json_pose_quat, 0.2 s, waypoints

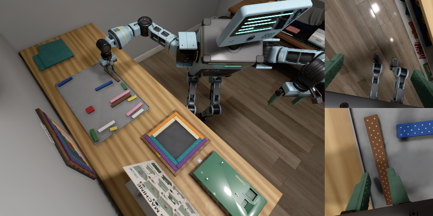R 34 -755 50, 1 0 -100, 70 -72 1, 28. L 478 183 295, 0 0 -100, 0 -100 0, 110. Base. Camera 925 -419 948, -53 3 -85, 1 100 3
{"right": {"position": [0.034, -0.755, 0.050], "rotation": [0.002, 0.927, 0.376, 0.002], "gripper": 0.028}, "left": {"position": [0.478, 0.183, 0.295], "rotation": [0.001, 1.000, 0.000, 0.000], "gripper": 0.110}, "base": [0.000, 0.000, 0.000]}

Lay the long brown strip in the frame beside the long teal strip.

{"right": {"position": [0.035, -0.756, 0.049], "rotation": [0.001, 0.929, 0.370, 0.003]}, "left": {"position": [0.478, 0.182, 0.295], "rotation": [0.000, 1.000, 0.000, 0.000]}}
